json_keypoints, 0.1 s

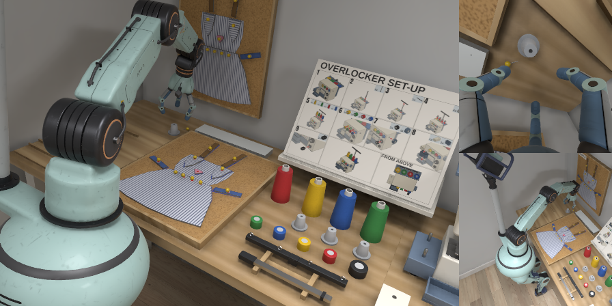R 606 247 49, 0 20 -98, 1 98 20, 83, tips 0 -54 147, 41 24 147, -41 24 147. Base. Camera -525 -574 668, 78 40 -49, 50 -86 9
{"arm": {"points": [605.9, 222.9, 166.2, 604.9, 196.1, 38.4, 606.4, 297.2, 58.8], "thumb": [0.0, -54.0, 146.8], "index": [40.9, 23.7, 146.7], "middle": [-41.1, 23.7, 146.6]}, "base": [0.0, 0.0, 0.000]}

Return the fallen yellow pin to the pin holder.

{"arm": {"points": [607.5, 220.8, 166.3, 607.5, 201.0, 40.6, 606.1, 284.3, 56.1], "thumb": [0.0, -45.4, 146.8], "index": [31.0, 17.8, 146.7], "middle": [-31.1, 17.7, 146.6]}, "base": [0.1, 0.0, 0.000]}
